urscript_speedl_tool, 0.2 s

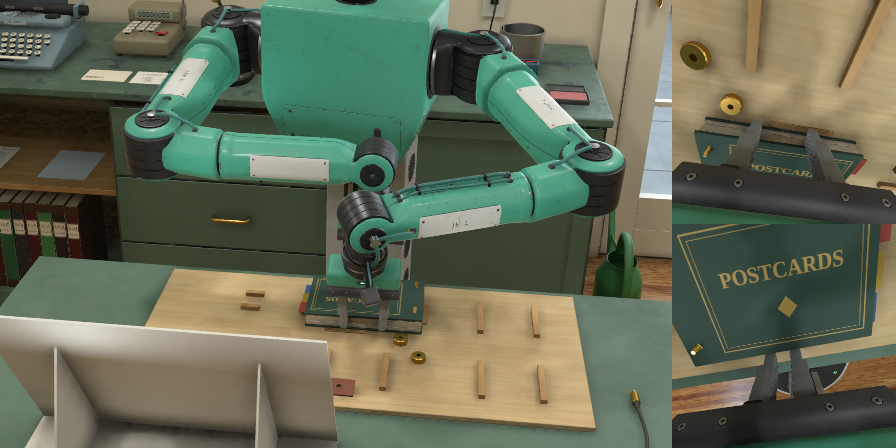R 72 873 1531, -1 100 6, -99 -2 11, 15. L 58 879 1386, 2 97 24, -100 -1 10, 50. Base. Camera 915, 1 45 89, 100 -2 0

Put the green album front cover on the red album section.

speedl(in_tool([-0.002, 0.002, 0.001, -0.01, -0.01, 0.00]), a=5) # right
rq_move(220) # right
speedl(in_tool([-0.007, 0.001, 0.005, 0.00, 0.00, 0.00]), a=5) # left
rq_move(139) # left
set_base([0.000, 0.000, 0.00])
